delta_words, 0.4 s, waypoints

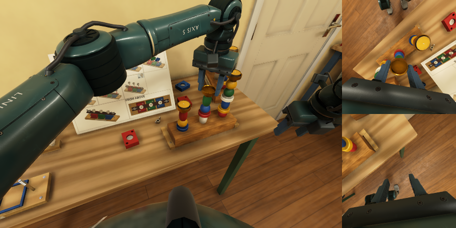R 343 360 296, 2 97 25, 100 0 -5, 53. L 121 297 417, 1 100 0, -85 1 53, 45. Base. Camera 502, 0 70 72, 100 0 0

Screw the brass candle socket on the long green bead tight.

L right 0 open 11 B500500500
